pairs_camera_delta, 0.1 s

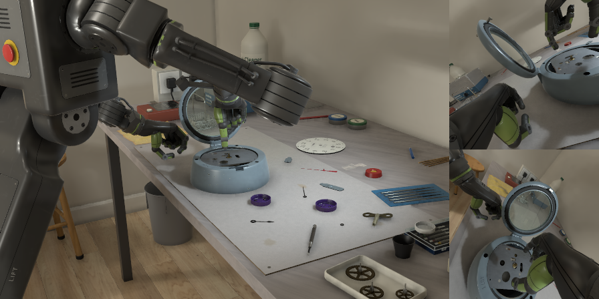R 2 -28 1420, 5 93 35, 5 -36 93, 39, tips 15 10 125, 15 84 126, 6 44 75, -10 41 66, -21 39 60. L -132 20 1567, 40 87 29, -78 49 -39, 3, tips 17 -34 107, 18 -60 107, 6 -43 74, -10 -40 66, -21 -39 59. Base. Camera 554, -4 -94 -33

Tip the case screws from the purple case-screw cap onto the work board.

R: position x=+12 y=+6 z=-22 rotation rx=-0.5 ry=-6.7 rz=-4.9 grip=+1 thumb thumb_x=+0 thumb_y=-1 thumb_z=+0 index index_x=+0 index_y=+1 index_z=+0 middle middle_x=+0 middle_y=-1 middle_z=+0 ring ring_x=+0 ring_y=+0 ring_z=+0 little little_x=+0 little_y=+0 little_z=+0 | L: position x=+0 y=+0 z=-1 grip=+1 thumb thumb_x=+0 thumb_y=+0 thumb_z=+0 index index_x=+0 index_y=+0 index_z=+0 middle middle_x=+0 middle_y=+0 middle_z=-1 ring ring_x=+0 ring_y=+0 ring_z=+0 little little_x=+0 little_y=+0 little_z=+0 | base forward=+0 left=+0 turn_left=+0.0
